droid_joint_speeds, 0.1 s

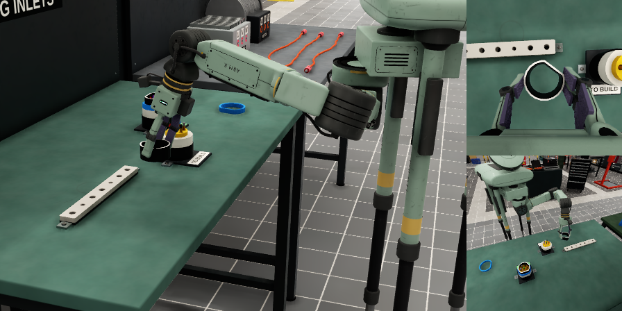R joints -80 102 72 113 77 82 -16, 697 126 941, 32 -12 -94, -36 -93 0, 66. Torso joints 586. Base. Camera 546 1578 1460, -1 -94 -35, -100 1 2

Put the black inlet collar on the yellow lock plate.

[0.23, 0.45, -0.13, 0.33, -0.04, -0.05, -1.41, 0.52, 0.000, 0.000, 0.000, 0.00]
